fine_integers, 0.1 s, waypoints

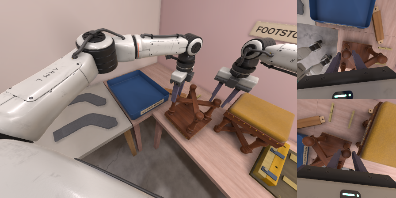R 591 -193 938, 0 0 -100, -43 -90 -1, 47. L 557 14 938, 0 0 -100, 95 -32 0, 47. Base. Camera 146 27 1314, 66 23 -72, 33 -94 0
59112,-19313,93766,-30610,6843,-62,4652,55691,1427,93817,25474,18346,-5,4672,0,0,0

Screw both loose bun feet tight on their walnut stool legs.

59093,-19272,93773,-31064,-4593,-129,652,55713,1426,93891,17237,26251,4,672,54,6,13
